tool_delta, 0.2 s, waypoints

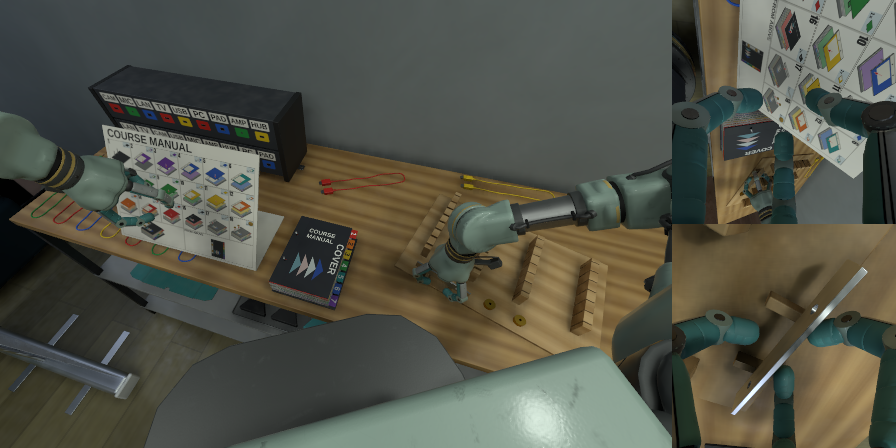R 257 641 307, 0 100 0, -57 0 -82, 41, tips 0 -29 134, 24 14 132, -24 14 132. L -365 418 374, 26 89 37, -46 -23 86, 40, tips 0 28 147, 24 -14 146, -24 -14 146. Base. Head -13 52. Camera 653, 0 79 61, 100 0 0

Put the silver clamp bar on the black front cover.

R500500497500500500503t500499499i501500500m499501500 L500500500500500500501i500500501m500500501 B500500500
